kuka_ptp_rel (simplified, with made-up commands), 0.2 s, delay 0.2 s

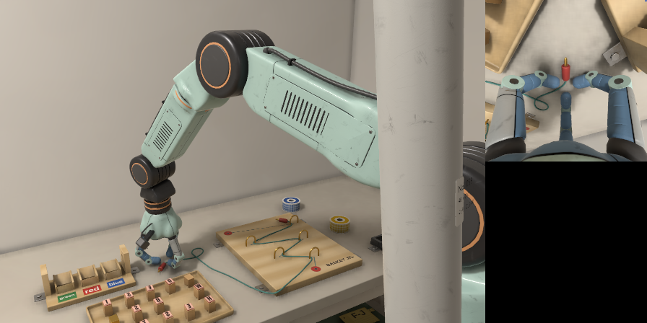R joints -3 56 75 -9 39 9, 602 8 6, 6 -9 -99, 100 2 6, 24, tips 0 -20 133, 17 10 133, -17 10 133. Torso joints 285. Base. Camera -174 483 548, 69 -65 -31, -69 -72 -2

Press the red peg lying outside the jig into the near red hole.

PTP_REL {A1 -0.01, A2 0.42, A3 -0.17, A4 -0.05, A5 -0.23, A6 0.07}
GRIP(23.8)
